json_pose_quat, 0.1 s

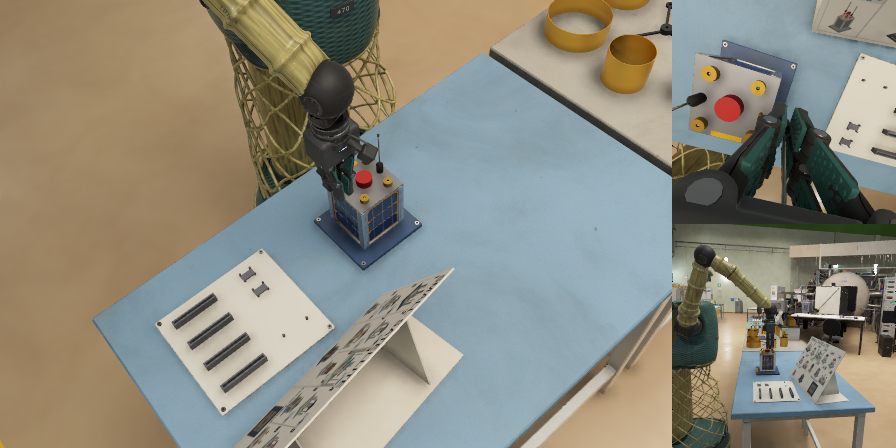R 640 -258 1087, 1 -1 -100, 18 -98 1, 7. Base. Camera 1339 -561 2056, -53 22 -82, 49 87 -8
{"arm": {"position": [0.640, -0.258, 1.087], "rotation": [0.004, 0.996, 0.090, 0.002], "gripper": 0.007}, "base": [0.000, 0.000, 0.000]}

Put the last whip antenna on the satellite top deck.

{"arm": {"position": [0.627, -0.235, 1.080], "rotation": [-0.001, 0.996, 0.090, 0.000], "gripper": 0.000}}
